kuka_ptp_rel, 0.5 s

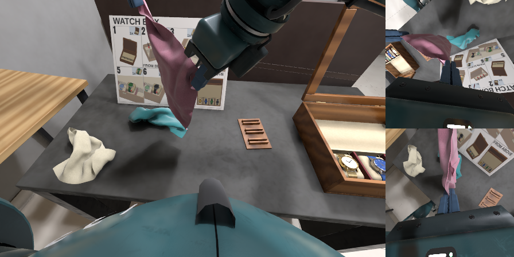R joints 104 26 -70 120 -87 84 43, 362 20 266, 31 40 -86, 81 -59 1, 2. L joints 147 21 -137 69 -25 92 169, 484 157 358, -4 -20 -98, 64 75 -18, 2. Torso joints 254. Base. Head 6 49. Camera 107 8 429, 66 7 -75, 10 -100 0

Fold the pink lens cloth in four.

R: PTP_REL {A1 6.05, A2 -4.25, A3 2.31, A4 -9.54, A5 12.57, A6 10.83, A7 -4.53}
R: GRIP(0.0)
L: PTP_REL {A1 0.57, A2 2.56, A3 -1.11, A4 5.63, A5 -0.63, A6 -1.18, A7 0.74}
L: GRIP(0.0)
